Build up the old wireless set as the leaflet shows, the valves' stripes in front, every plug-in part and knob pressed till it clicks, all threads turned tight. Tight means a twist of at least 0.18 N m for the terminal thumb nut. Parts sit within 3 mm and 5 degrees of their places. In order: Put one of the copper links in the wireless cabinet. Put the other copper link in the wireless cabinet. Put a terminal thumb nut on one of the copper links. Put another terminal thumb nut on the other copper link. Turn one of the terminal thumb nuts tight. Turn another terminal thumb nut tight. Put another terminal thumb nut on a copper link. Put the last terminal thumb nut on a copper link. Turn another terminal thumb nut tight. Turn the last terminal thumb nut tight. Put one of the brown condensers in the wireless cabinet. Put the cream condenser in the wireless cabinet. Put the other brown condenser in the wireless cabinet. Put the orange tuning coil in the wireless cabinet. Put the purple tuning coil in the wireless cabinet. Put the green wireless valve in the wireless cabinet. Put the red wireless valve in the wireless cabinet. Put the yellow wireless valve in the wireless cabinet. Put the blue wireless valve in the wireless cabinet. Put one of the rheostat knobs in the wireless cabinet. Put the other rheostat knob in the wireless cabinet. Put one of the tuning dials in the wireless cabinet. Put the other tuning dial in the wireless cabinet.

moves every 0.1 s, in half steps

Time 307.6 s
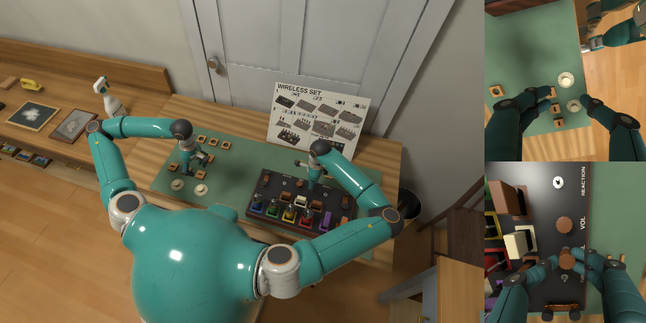C556 R550749385500600499534501594016t500483646i512516647m488517646e584689319 L436726393500600500442500419042t500530645i512471647m488471647e361672400

hold
R498504501503500501500
R497506499
R499508498502500499500
R500510500502500499500
R500512500
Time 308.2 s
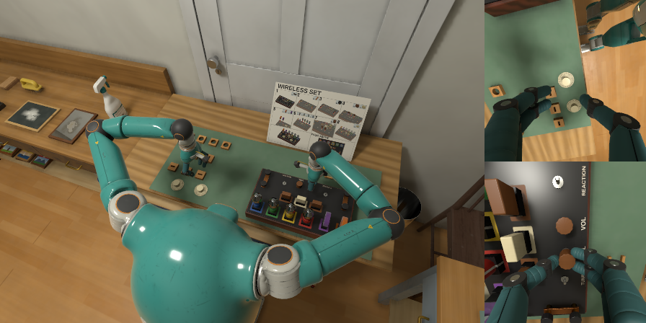C556 R549751385500600501534499594016t500483646i512516647m488517646e584690318 L436726393500600499442500419042t500530645i512471647m488471647e361672400

R500512500
R500510500
R500510500
hold
hold
